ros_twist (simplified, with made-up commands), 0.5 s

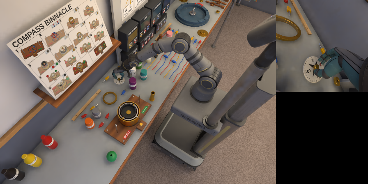R 595 166 31, 0 0 -100, 92 39 0, 27, tips 13 20 104, 20 59 105, 5 59 105. Base. Camera 66 742 1069, 29 -45 -85, -83 -56 1

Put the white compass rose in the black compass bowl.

twist: {linear: {x: -0.001, y: 0.001, z: -0.015}, angular: {x: 0.00, y: 0.00, z: 0.00}}
gripper: {position: 0.027}
thumb: {thumb_x: 0.000, thumb_y: 0.002, thumb_z: 0.000}
index: {index_x: 0.001, index_y: -0.002, index_z: 0.000}
middle: {middle_x: 0.001, middle_y: -0.002, middle_z: 0.000}
cmd_vel: {linear: {x: 0.000, y: 0.000}, angular: {z: 0.000}}
